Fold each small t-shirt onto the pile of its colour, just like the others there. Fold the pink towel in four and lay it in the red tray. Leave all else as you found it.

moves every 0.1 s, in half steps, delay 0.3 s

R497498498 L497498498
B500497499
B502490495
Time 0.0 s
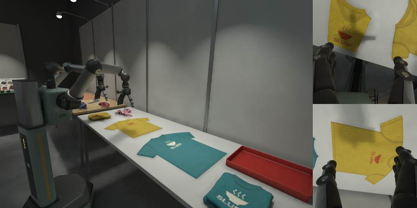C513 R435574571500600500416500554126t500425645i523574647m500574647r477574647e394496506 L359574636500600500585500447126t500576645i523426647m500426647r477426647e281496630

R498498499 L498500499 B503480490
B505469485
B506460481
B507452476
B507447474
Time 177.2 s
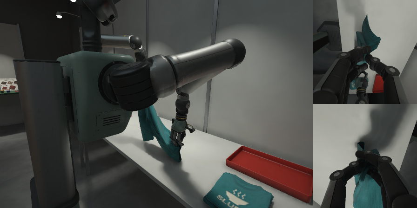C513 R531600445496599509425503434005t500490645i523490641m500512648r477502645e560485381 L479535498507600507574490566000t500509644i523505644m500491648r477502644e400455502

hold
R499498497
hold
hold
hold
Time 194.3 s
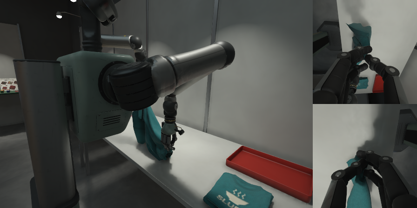C513 R520602437502600502425503434000t500495643i523492641m500510649r477493641e556485389 L479535499507600507574490566000t500509644i523506644m500491648r477502644e400455502

R507490493
R502496497
hold
hold
hold
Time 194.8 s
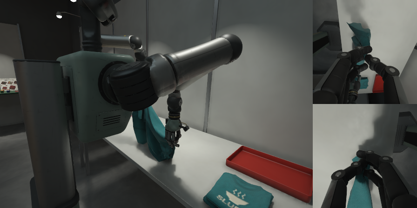C513 R523598435503600502425503433000t500495643i523492641m500510649r477493641e557482384 L479535498507600507574490566000t500509644i523506644m500491648r477502644e400455502

hold
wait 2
R507488493503500499500 L499498497501500498500
R515476488t500517490m500479491e503480476 Lt500483491i500504498m500515493r500503498
R525462483504500498500 L501498498t500481490i500505498m500516493r500504498
R530454479502500497500 L503496499501500498500r500504498
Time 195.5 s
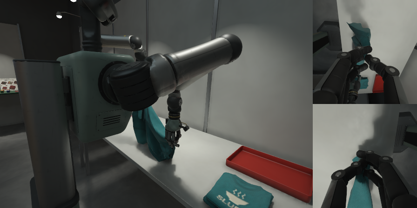C513 R524597435503600502425504433000t500495643i523492641m500510649r477493641e557481383 L479535499507599507574490566000t500509644i523506644m500491648r477502644e399455502

R533450478502500497500m500480491 L504498500t500482490m500517493
R536448480504500498500t500516491 L504498500501500498500i500501499
R534448483504500498500 L505498503t500483490m500519492
R533450485503500495500 L507498504502502497500
R534450488503500495500e494470461 L508498505
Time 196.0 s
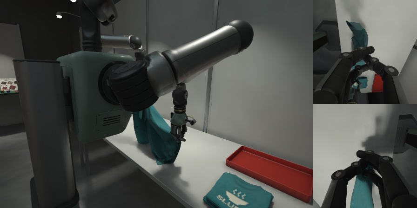C513 R532585430505600505426508434000t500495643i523492641m500510649r477493641e559473370 L479535499509599507574489566000t500505643i523510642m500489649r477506642e400455502

R531448491502500497500r500500501 L507498507501500498500
R530448493502500497500 L507498507
R529448495502500497500 L510498506503500499500
R528448496504502498500r500499499 L510498506504500498500
R529448499504500498500 L509498508502500497500
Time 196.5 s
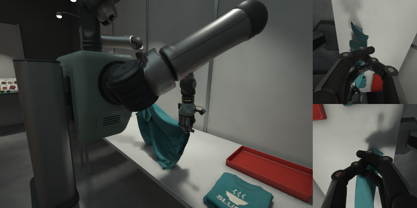C513 R542571428509599508426512434000t500495643i523492641m500510649r477493642e558466359 L482534501510599508574487566000t500504643i523511641m500488649r477506642e401455503

R531446500503500495500 L511498509502500497500
R529446502e486478482 L513498513502500497500t500486492
R530446505502500497500m500480492e486478484 L515498514502500497500
R531446507502500497500e489482488 L517498515504500498500
R531446510502500497500e488484493 L521498515504500498500
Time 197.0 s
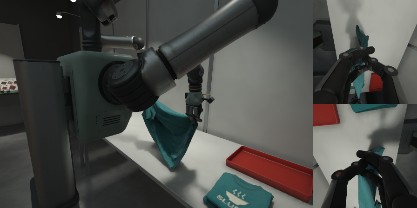C513 R551555428512599511426516434000t500495643i523492641m500510649r477493642e555461351 L486534505513599511574483565000t500503642i523511641m500488650r477506642e403455503

R531448510504500498500e488484497 L523498517502500497500
R530448512m500479491 L522496518502500497500
R528450515502500497500 L522496518502500497500
R528452520502500497500 L522498521504500498500
R527452524502500497500 L524500522505500496500
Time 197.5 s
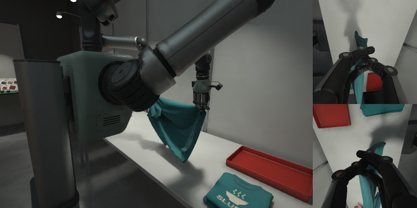C513 R559543431514598513427519435000t500496643i523492641m500511650r477493642e552456348 L492534510515598513573481565000t500502642i523511641m500488650r477506642e407455503

R529456525503500495500 L526500523503500495500
R531456526505500496500 L527498524502500497500e524498496
R530458528505502496500 L529498525502500497500
R534458528 L531496526505500496500
R535460531502500497500 L534498528505500496500
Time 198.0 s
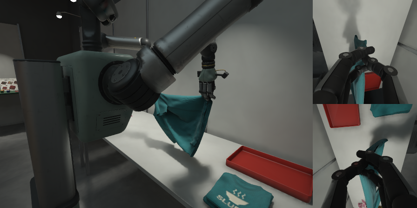C513 R568531438517597516428523435000t500496643i523492641m500511650r477493642e549452352 L499534516518597515573477565000t500502642i523511641m500488650r477506642e412455503

R535464531503500495500e482488536 L533498530503500495500
R529472525 L527500524502500497500
R520478517504500498500 L518498516
R509488508 L508498505
L501498498501500498500
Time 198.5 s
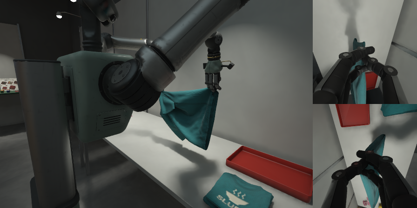C513 R577521447520596518428527436000t500496643i523492641m500511650r477493642e544449360 L508534524521596518572473564000t500502642i523511641m500488650r477506642e419456503

R498498496
hold
L498498499
hold
hold
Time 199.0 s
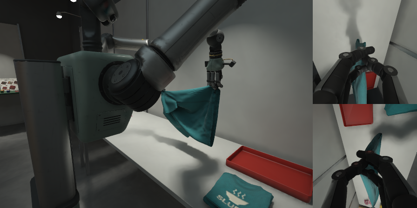C513 R579520448521596519428528436000t500496643i523492641m500511650r477493642e544449360 L509534525521596518572472564000t500502642i523511641m500488650r477506642e420457503

R497498498
hold
hold
hold
hold
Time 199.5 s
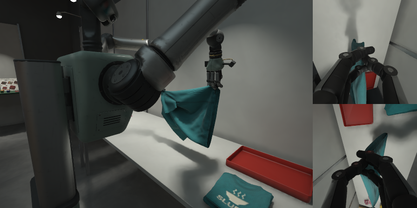C513 R579520448521596519428528437000t500496643i523492641m500511650r477493642e544449360 L509534526521596518572472564000t500502642i523511641m500487650r477506642e420457503

hold
hold
hold
hold
hold
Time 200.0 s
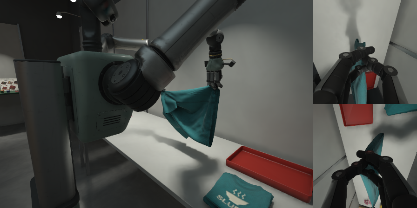C513 R578520448521596519428528437000t500496643i523492641m500511650r477493642e544449360 L509534526521596518572472564000t500502642i523511641m500487650r477506642e420457503

hold
hold
hold
hold
hold
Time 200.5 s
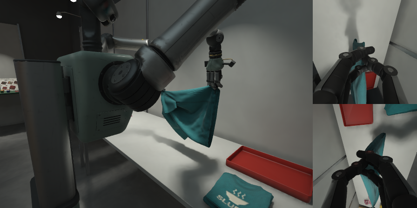C513 R578520448521596519428528437000t500496643i523492641m500511650r477493642e544449360 L509534526521596518572472564000t500502642i523511641m500487650r477506642e420457503

hold
hold
hold
hold
R508498505501500498500 L507496507501500498500
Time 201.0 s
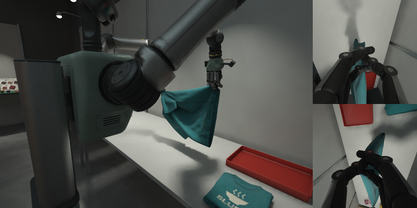C513 R578520448521596519428528437000t500496643i523492641m500511650r477493642e544449360 L509534526521596518572472564000t500502642i523511641m500487650r477506642e420457503

R521498515502500497500 L520496517504500498500
R535500527503500495500 L535498531505500496500
R546500536506500494500 L544500539506500494500e541522507
R550500541507500493500 L547500541507500493500
R548500540507500493500 L547498541507500493500
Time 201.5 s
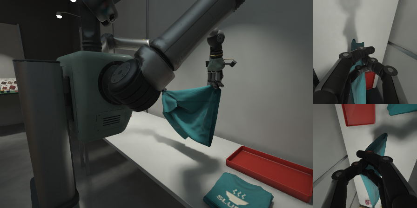C513 R584520453523595521429531437000t500496643i523492641m500511650r477493642e544450364 L515534531523595520571469563000t500502642i523511641m500487650r477506642e423457503

R547498539507498493500 L547498541507500493500
R548500540508500491500e507530549 L549500542508500491500e547526501
R552506545508500491500e509538553 L550508545508498491500e549538505
R553516547508500491500e511544554 L551516546508500491500e550538503
R544522539508500491500e515542540 L545522538508500491500e538532503
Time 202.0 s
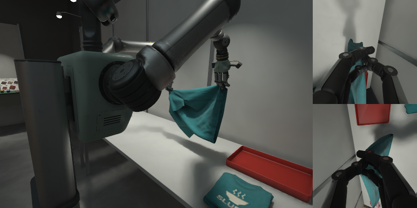C513 R597520463529592526431539439000t500496643i523492641m500511650r477493642e545455374 L527534542529592526569461561000t500502642i523511641m500487650r477506642e434463503

R527528524508500491500e521536520 L529528525508500491500
R510538506e521528501 L510538506
R497550493 L496550495
R490562489 L489562491
R487566490500500500500 L487566490
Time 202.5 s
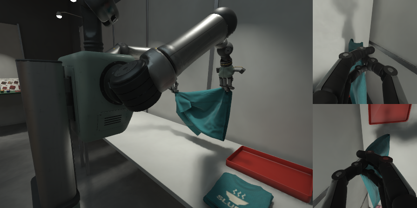C513 R607527473535589531434546441000t500496643i523492641m500511650r477493642e549464381 L538542551535589531566454559000t500502642i523511641m500487650r477506642e441470505

R483562485499500502500 L483564485499500502500
R478554479498500503500 L477556481498500503500
R469548471495500504500 L469550471495500504500
R463546465495500504500 L464546468495500504500
R462544467498500503500 L462546467497500505500
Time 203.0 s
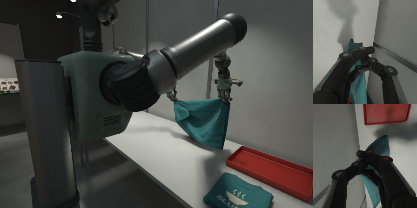C513 R604544470534589530434545440000t500496643i523492641m500511650r477493642e555470376 L534559548534589530567455559000t500502642i523511641m500487650r477506642e438477510

R465546469498500503500 L464548468498500503500
R468546468497500505500 L467548470496500502500
R467546470495500504500 L466548472495500504500e493514507
R465546469495500504500e508512491 L465546469497500505500e492518509
R465542469e508510491 L465542469498500503500e488532516
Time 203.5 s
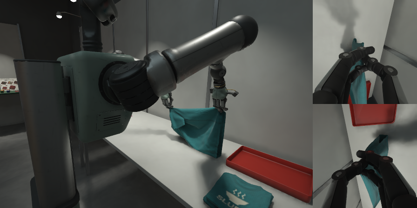C513 R594557461530591527432541439000t500496643i523492641m500511650r477493642e560473369 L525573540531591527568459561000t500502642i523511641m500487650r477506642e432482514

R479522480499500502500 L477524481e493528512
R491506492 L491506492499500502500
hold
hold
hold
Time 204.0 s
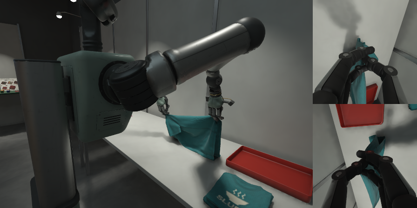C513 R588566456529592525431538438000t500496643i523492641m500511650r477493642e561475366 L518581534528592526569462562000t500502642i523511641m500487650r477506642e429486516

hold
hold
hold
hold
hold
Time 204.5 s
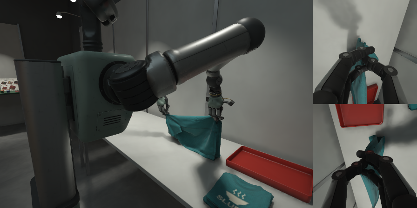C513 R588566456528592525431538438000t500496643i523492641m500511650r477493642e561475366 L518581534528593525569462562000t500502642i523511641m500487650r477506642e429486516

R483516485499500502500 L483518485
R469536471498500503500 L469538474498500503500
R463544465498500503500 L462546469
R464544468498500503500 L464542468496500502500
R465546469495500504500 L464544468495500504500
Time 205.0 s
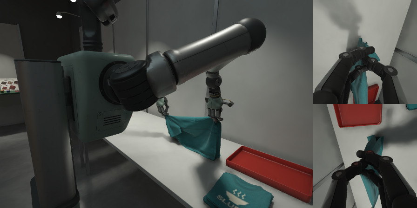C513 R585570453527593524431537438000t500496643i523492641m500511650r477493642e562477364 L515586531527593525570464562000t500502642i523511641m500487650r477506642e428488517

R465546469495500504500 L464546468
R465546469 L464548468498500503500e489536510
R465544469498500503500 L464548468495500504500e489542510
R465544466497500505500 L464546468
R465546466495500504500 L464546468498500503500
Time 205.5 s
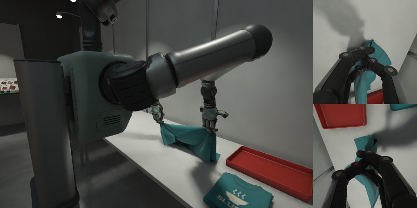C513 R576583445524594522430533437000t500496643i523492641m500511650r477493642e565482362 L506598523524595522571467563000t500502642i523511641m500487650r477506642e424495520

R465546469496500502500e512538496 L465544469498500503500
R465546469498500503500 L467542470497500505500
R466546467498500503500 L470538472495500504500
R465544469498500503500 L472534473
R464544468497500505500 L473530476498500503500
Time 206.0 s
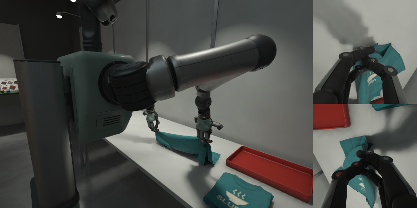C513 R566596436521596519429528436000t500496643i523492641m500511650r477493642e568490359 L496611514521596519572472564000t500502642i523511641m500487650r477506642e422502521

R464544468 L473526479498500503500
R466544467496500502500 L478520482496500502500
R465546466496500502500 L481518481496500502500
R464544468498500503500 L483516482498500503500
R464542468498500503500e506546490 L482516484498500503500
